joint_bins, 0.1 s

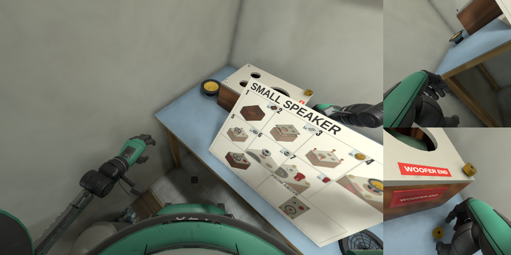R joints 75 91 -97 101 62 -30 35, 460 -492 45, 0 0 -100, 99 -12 0, 25, tips 14 19 124, 15 74 126, 6 44 74, -10 40 66, -21 39 59. L joints -31 33 -7 128 14 -22 7, 369 166 -6, 39 -15 -91, -84 35 -41, 46, tips 15 -17 124, 21 -77 125, 4 -77 125, -13 -77 121, -27 -79 109. Torso joints 264. Base. Head 0 50. Camera 122 -10 528, 56 1 -83, 0 -100 -1

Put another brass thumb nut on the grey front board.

127 127 128 127 127 129 129 67 128 128 128 128 128 128 128 128 128 128 128 128 128 128 128 128 128 128 128 128 128 128 122 128 128 128 128 128 128 128 128 128 128 128 128 128 128 128 128 128 128 128 128 128
